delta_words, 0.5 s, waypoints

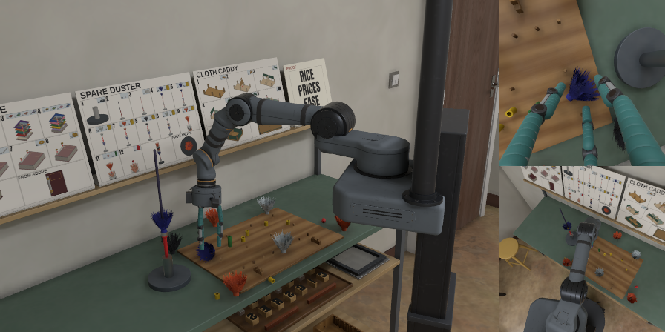R -180 824 1486, -4 98 -21, -41 -21 -89, 63. Base. Camera 888, -1 35 94, 100 4 0

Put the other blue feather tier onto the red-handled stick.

R up 36 B500500500
